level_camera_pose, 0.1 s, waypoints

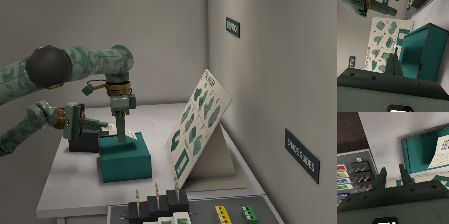R -147 449 1364, 0 100 0, -16 0 99, 36. L -217 468 1512, 96 14 -24, -15 99 -3, 0. Base. Camera 610, -1 27 96, 100 3 0
R463612591500600500484500599036 L446617628596514476485599497000 B500500500

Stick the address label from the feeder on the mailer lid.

R463613594 L446618628596514476485599497000
